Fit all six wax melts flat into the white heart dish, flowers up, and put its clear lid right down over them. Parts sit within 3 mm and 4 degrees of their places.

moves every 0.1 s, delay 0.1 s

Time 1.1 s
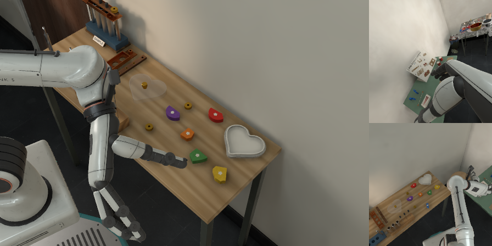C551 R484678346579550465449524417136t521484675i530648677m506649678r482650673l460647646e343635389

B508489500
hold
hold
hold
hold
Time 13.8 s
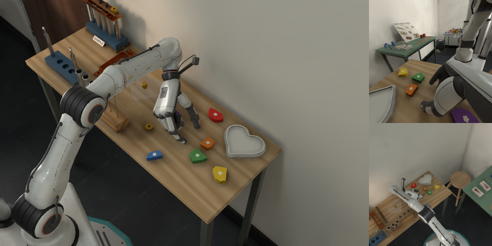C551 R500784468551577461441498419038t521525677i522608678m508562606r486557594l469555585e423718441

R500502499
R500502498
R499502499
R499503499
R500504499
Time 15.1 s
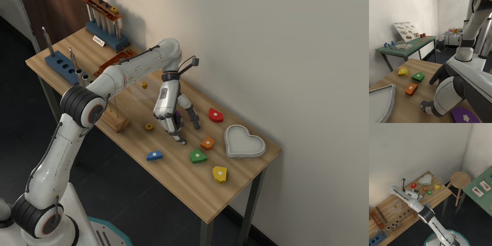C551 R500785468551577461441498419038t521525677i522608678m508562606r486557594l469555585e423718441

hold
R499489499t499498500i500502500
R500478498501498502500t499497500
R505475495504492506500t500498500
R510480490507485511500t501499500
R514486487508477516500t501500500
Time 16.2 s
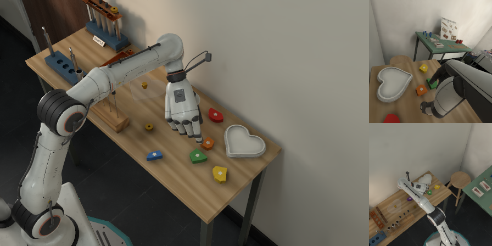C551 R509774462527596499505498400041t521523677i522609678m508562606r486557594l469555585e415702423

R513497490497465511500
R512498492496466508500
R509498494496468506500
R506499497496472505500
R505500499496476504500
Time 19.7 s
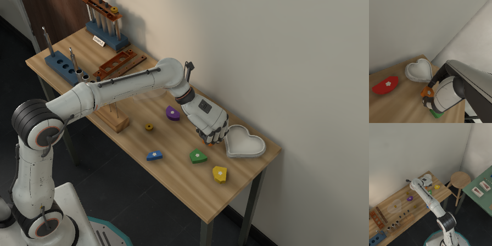C551 R518778458503600498589497454015t522539677i522591678m509561596r486557586l470557577e406694406

R514486497500466500500m500500496r500501496l500501497
R513489496501467499500
R511492496501470499500m500501497l500501498
R510494497501473499500m500502498r500502498
R510494498502475499500
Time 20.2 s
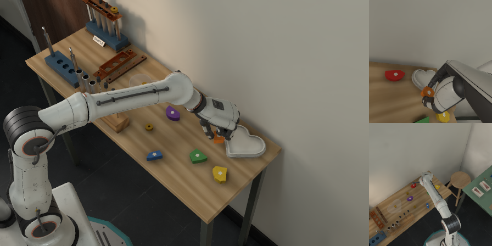C551 R525772456503600497599498516016t522539677i522591678m509562591r486558581l469559573e402692399

R510496498502476499500
R509498498501476500500m500501499r499502499
R509499498501476500500
R509500498501476500500
R509500498502475500500
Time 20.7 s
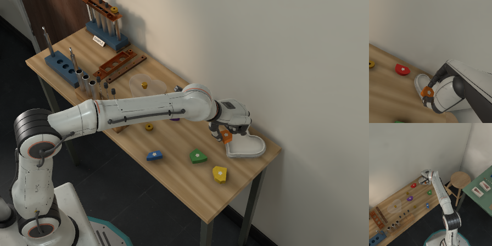C551 R531771456503600499582498558017t522539676i522591678m509564589r486561579l469559573e408693398

R509500498502474500500
R509501497502473501500
R509503496501469501500
R509506495501465502500
R507506494501466502500
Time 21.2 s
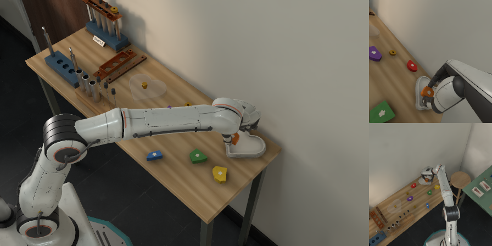C551 R536772455503600501540498592017t522539676i522591678m509564589r485561579l469559573e422699398

R505506493501470502500
R503506493501474502500
R502507493501477502500
R501509495500483502500
R500511497500489502500
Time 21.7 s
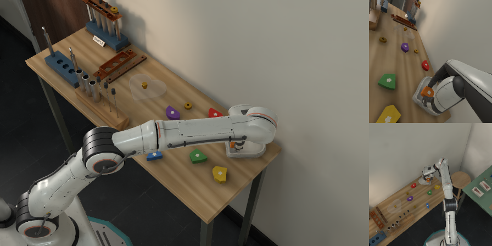C551 R539775451501600503491497600017t522539676i522591678m509564589r485561579l469559573e443713399

R499509499500493501500
R499503499
hold
hold
hold
hold
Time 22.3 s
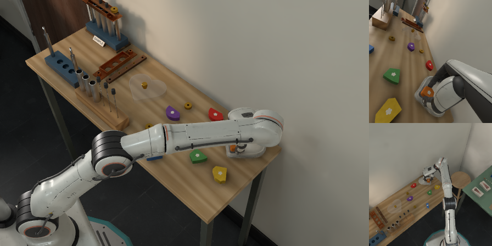C551 R539778451499600503482497598017t522539676i522591678m509564589r485561579l469559573e448718400

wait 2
R499500501
hold
R499499500
hold
Rt501507499
R499501500t502506499i500494499m500500501r500500501
R498503500500501500500t502505499i500495499m500499502r500499502l501499501
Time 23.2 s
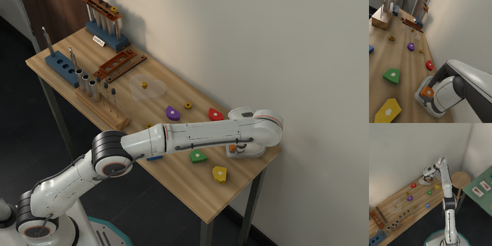C551 R539778451499600503483497598017t522539677i522591678m509564589r485561579l469559573e448718400

R498504500t501505499m500499504r500499503l501499502
R499504500t500504499i500495499m500499505r500499503l501499503
R500504500m500499505r500499503l501499503
R499504500m500500504r500499503l501499503
R498502499i501496499m500500503r500499503
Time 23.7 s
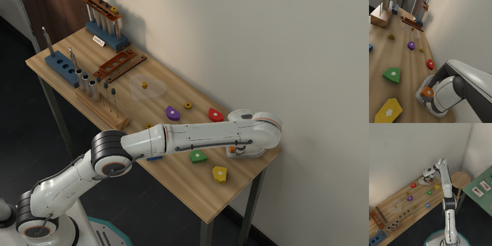C551 R538781451499600503483497599016t523539677i521591678m509562594r486559584l469558576e448717400

R498500498t500503499m500500503l501499502
Rr500499502
Ri500496499l500500501
Rm500500501l500500501
Rm500500501r500500501
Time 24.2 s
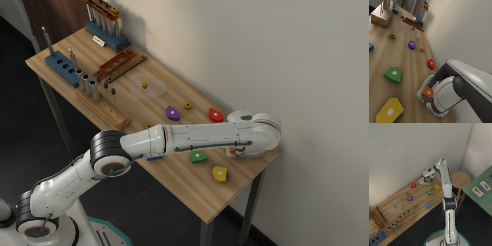C551 R538782451499600503483497599017t522539676i522591678m509562598r486558587l469557579e447717400

Rt500503500
Rt500501500i500499500
Rt500499500i500501500m500500499r500500499
hold
Rt500498500i500502500
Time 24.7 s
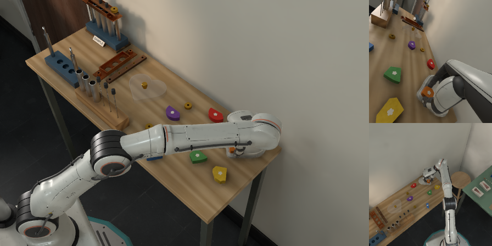C551 R538782451499600503483497599018t522538677i522592678m510562598r486558587l469557579e447717400

hold
hold
Rt500501500i500503500m500500503r500500503l500500502
hold
Ri500502500m499500503r500498504l501499504
Rt499500500m499500503r500500503l501500502
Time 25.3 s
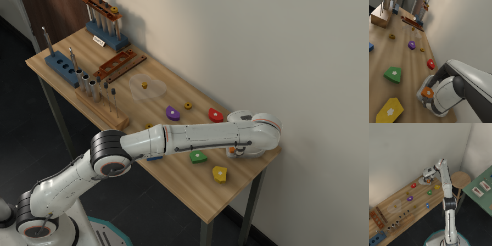C551 R538782451499600503483497599020t522537677i522596678m510562600r486558589l469556581e447717400

Rm499500503r500500503l501500502
Rm500500503r500500502l500500501
R499498500m500500503
R499490500t500494500i499505500
R499479500t500489500i499510500l501500501
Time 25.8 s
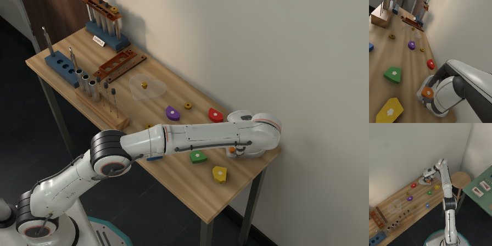C551 R538781451499600503483497599021t521537677i522597679m509561604r486557593l469556584e447717400

R497476502500506497500
R495480506500515494500
R493486511500521491500
R493492514499524490500
R492496517498525488500r500500501
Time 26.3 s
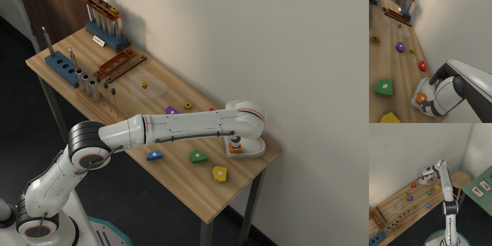C551 R537772454509600502507498600036t521526677i521607679m509561605r486557593l470556585e436707399

R489497521497523485500
R487498523495520483500
R486499525494515482500
R486501525494509481500
R486502525493505482500
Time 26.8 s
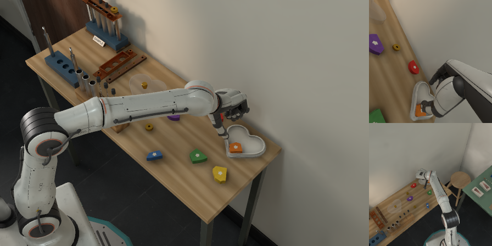C551 R533771465533593486542499591037t521526677i521607679m509561605r486557594l470556585e411695400

R486502527494503486500
R487503528495501488500
R487504527496500490500
R486504528496501492500
R487505526497502494500
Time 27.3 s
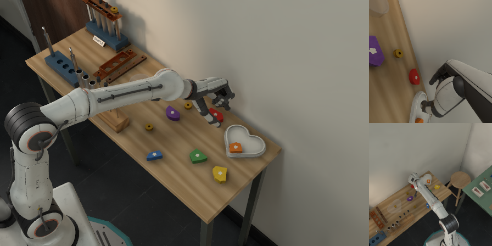C551 R527772479553581475546497589037t521526677i521607679m509561605r486557594l470556585e403693402

R489507523498502495500
R492509517498502496500
R495512511
R497510504500501499500
R499504500
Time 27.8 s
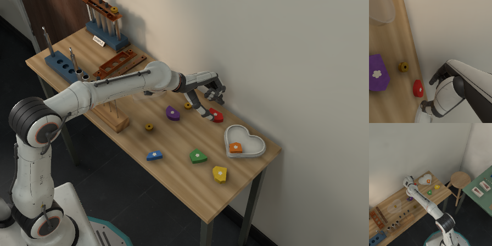C551 R523777489557576470549498587037t521526677i521607679m509561605r486557594l470556585e404694408

hold
hold
hold
R499499499
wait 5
R500499498
hold
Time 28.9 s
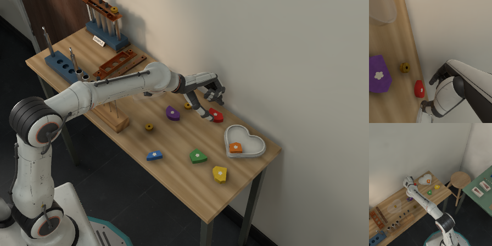C551 R523778489557576470549497587037t521526677i521607679m509561605r486557594l470556585e404694408

hold
hold
R499507500t500506500i500493499
R499514500
R499516500i500493500
R499512499t500504500i500495500
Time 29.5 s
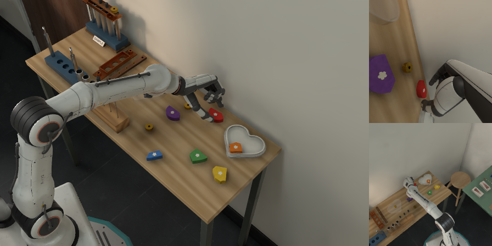C551 R523781489557576470549497587030t521530677i521602678m509561605r486557594l470556585e405694409

R499506499t500504500i500495500
R499501499t500504500i500494500
Rt500504500i500495500
Rt500504500i500495500
Rt500505500i500494500
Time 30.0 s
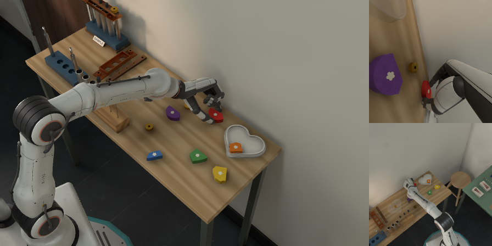C551 R523785489557576470549497587021t521535677i522595678m509561605r486557594l470556585e405695410

Rt500502499i500496499r500500499
Rt501506499i501493498m500501497r500500496l500500497
Rt501507498i501492497m500500495l501500496
R499498499t501509498i501492498r500500496
R499490496500501500500m500500495r500500496l501501496
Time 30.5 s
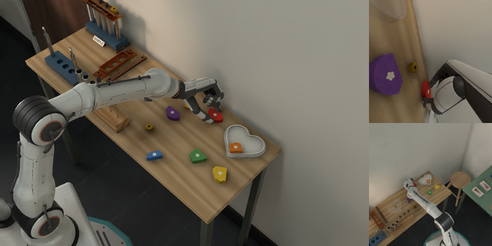C551 R523785489557576470549497587020t522536677i522592678m509562601r486557591l470556582e405695410

R497482491500503500500m500500496r500500496
R494482479500507500500m500500496r500500496l500501497
R490488467500511500500m500500496r499501496l500501497
R489489455500515500500m500500496r499501496l500501497
R488489448499517499500m500500496r500501496l500501497
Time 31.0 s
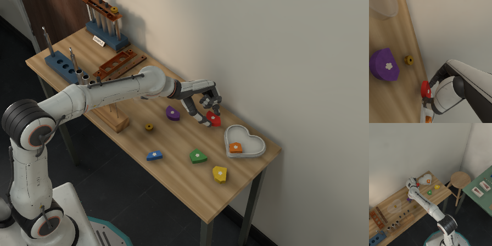C551 R520778478553576463560497580019t522537676i522593678m509562595r486557585l470558577e401693405

R488490443499519499500m500501496r500501497l500501497
R489491442498520499500
R490492441498521500500m500502498r499502498l500501498
R491495441498521501500
R492499440499522501500
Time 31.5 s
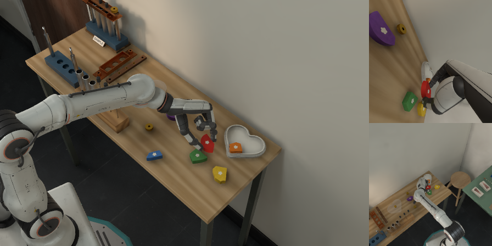C551 R513773447538576447583496555020t522537676i522593678m509564590r486559580l469559573e391690395

R493503441500523501500m500500499r500502499
R494506446500522501500
R495508451499519500500
R497511458499517500500
R499512465499515500500
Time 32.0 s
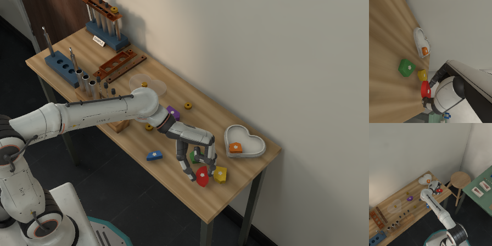C551 R508776417516577438598496520020t522537676i522593678m509564589r486561579l469559572e387690391

R500513476498511500500
R500514485498507500500
R500511493
R499508497
R499504499
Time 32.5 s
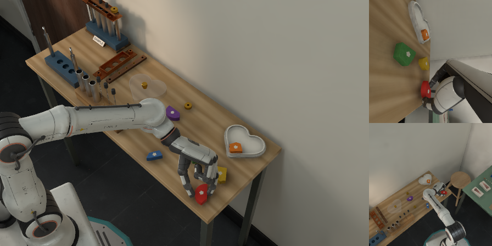C551 R508783408506576436600497506020t522537676i522593678m509564589r486561579l469559572e391690393

R500503500
R500501500
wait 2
Rt500504499i500496499
Rt500501500i500499500
Rt500499500i500501500
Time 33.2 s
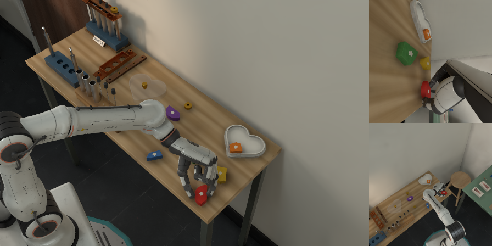C551 R508784408507576436600497506021t522536676i521593678m509564589r486561579l469559572e391690393

Rt500498500i500502500
Rt500498500i500502500
Ri500502500
Ri500503500m500499503r500499502l500499502
Rt500501500m500499508r500499505l501497504
Rm500500510r500498505l501497508
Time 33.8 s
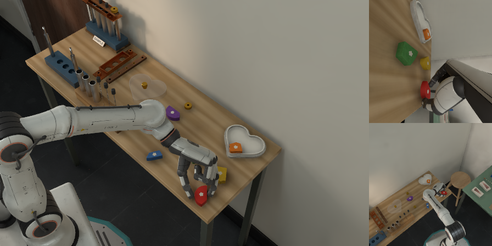C551 R508784408507576436600497506025t521534677i521596678m509564589r486560580l469559573e391690393

Rm500500509r500498509l501499504
Rm500500503l500500502
Rm499500503r500499507l500500502
Rm499500503r500500503
Rr500500502l500500502
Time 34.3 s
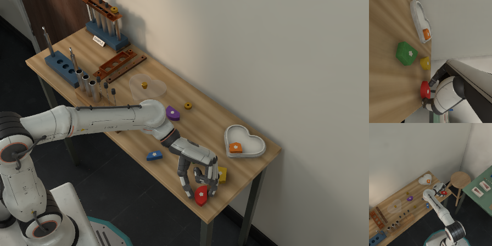C551 R508784408507576436600497506024t521535677i522598678m509563600r486557591l469557579e391690393

R500500500m500500503l501500502
Rm500499502l501500502
hold
Rm500500501l500499502
hold
Rm500500501r500500501
R499498500t500497500i500502500
R499488500t500492500i500508500m500500501
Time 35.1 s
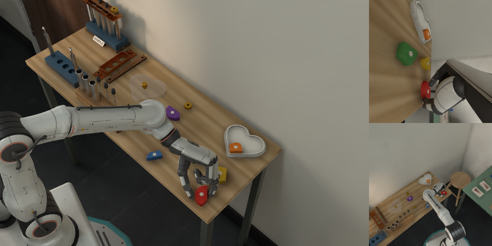C551 R508784408507576436600497506024t521535677i522599678m509561604r486557593l469555584e391690393

R500478498502500500500l501500501
R501476493512499501500
R502480489522498502500
R503485488525498502500
R503491490524498502500
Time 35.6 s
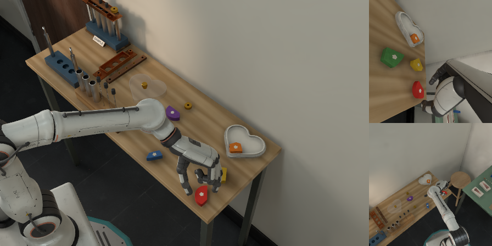C551 R508776407506586449600498507035t521527677i522606678m509562605r486557594l470555585e383690388

R502494491523499501500
R502494492522500501500
R501495492521501501500
R501496493521501501500
R499497494521501501500
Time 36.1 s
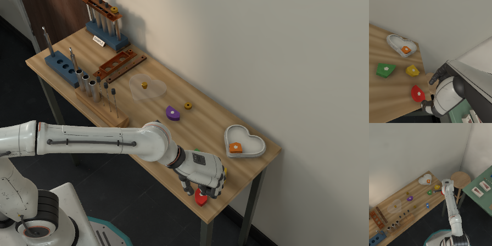C551 R509773404503599489600498508036t521527677i522607678m509562605r486557594l470555585e374690387

R499497494522502501500
R498499495523502501500
R498501495523501501500
R497503496525501502500
R497505497528501502500
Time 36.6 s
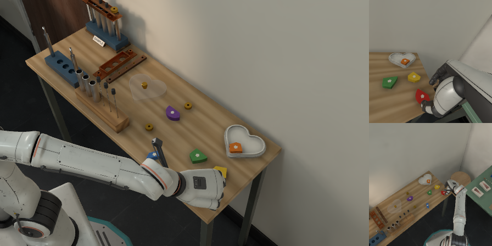C551 R508772404501594533600497505036t521527677i522607678m509562605r486557594l470555585e375690390

R497506498529501501500
R498507499525501501500
R498510500520501501500
R499514501513501501500
R499513501507501500500
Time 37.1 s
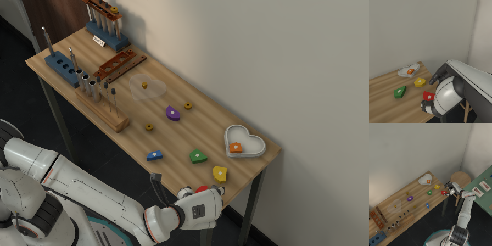C551 R507775405501571570600497502036t521527677i522607678m509562605r486557594l470555585e386690389

hold
R499502500
hold
hold
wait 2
R499507501t500504500i500498500
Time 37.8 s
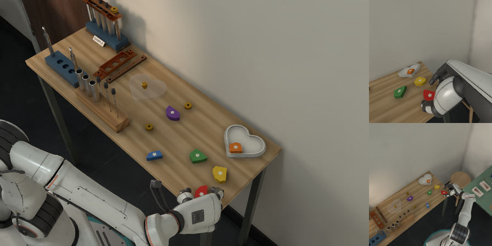C551 R507778405501568573600497501036t521527677i522607678m509562605r486557594l470555585e389690387

R499515501500501500500t500506500i500495500
R500517500t500506500
R500513500500501500500t500505500i500495500
R499507500t500504500i500495500
R499502500t500504500i500495500
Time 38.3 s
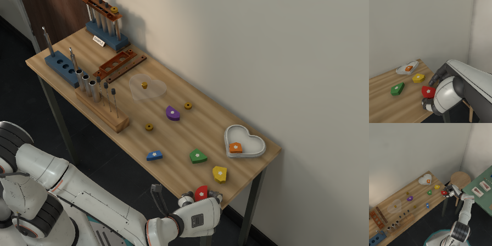C551 R507785405502568573600497500026t521534677i522601678m509562605r486557594l470555585e392690386

Rt500504500i499495500
Rt500504500i499495500
Rt500504500i500494500
Rt500499500i500498500
Rt500503499i500495499m500500499r500500499l500500499
Rt500507498i501492498m500500496r500500496l500500496
R500498501m500500495l501500496
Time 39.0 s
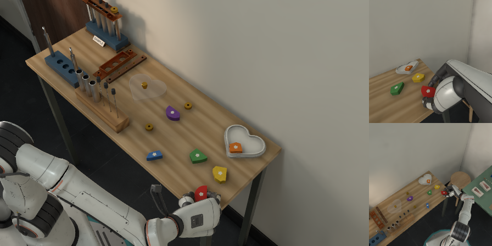C551 R507785405502568573600497500020t521537677i522595679m509561605r486557594l470555585e392690386

R502489502499501500500t501509498i501492498m500500495r500500496l501501496
R504480506497503500500m500500495r500500496l501501496
R509475513494507501500m500500496r500500496
R515475521491510501500t501507499m500500496r499501496l500501497
R517476523490510501500m500500496r499501496l500501497
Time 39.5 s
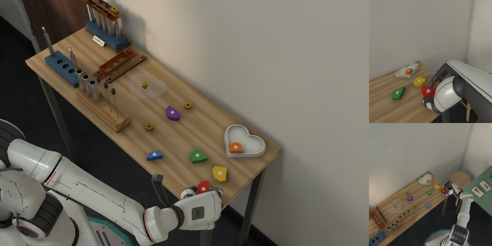C551 R509778408505572570600498495018t521539676i522595678m509562597r486557587l470556578e385690389

R516479523490510501500
R516481522492510500500t501508498m500500496r500501496l500501497
R515482521493509500500
R513484521494508500500m500501497r500501497l500501498
R512485520496508500500m500502498r500502498l500501498
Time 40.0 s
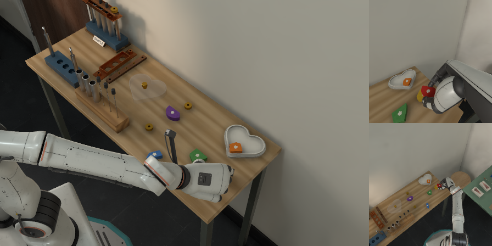C551 R519768419514582555597498477018t522539676i522594678m509562591r486558582l469558574e378690389

R512486520497508501500
R512487521497508501500
R512489522497509501500
R512491523497510501500
R513491525498511501500
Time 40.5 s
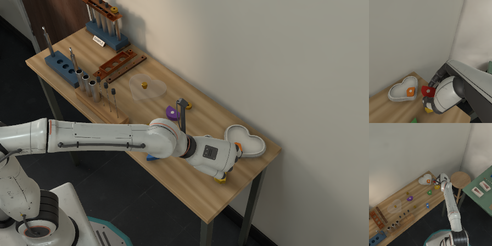C551 R525762429520586547593498464019t522539676i521594678m509564589r486560580l469559572e381690388

R513494526499513500500
R513498528500516499500r499501499
R512500529501518499500
R511504531502521498500
R510510533504523496500
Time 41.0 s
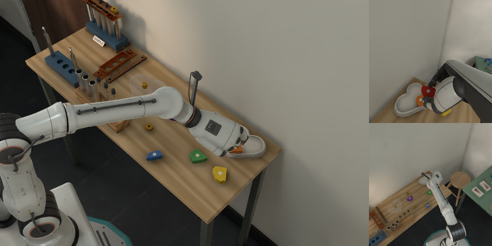C551 R534759445532587538579497439019t522539676i521594678m509564589r486561579l469559572e393690393

R509516535505524493500
R506520535506525490500
R503524535507524488500
R501525530506520488500
R500524523505517490500
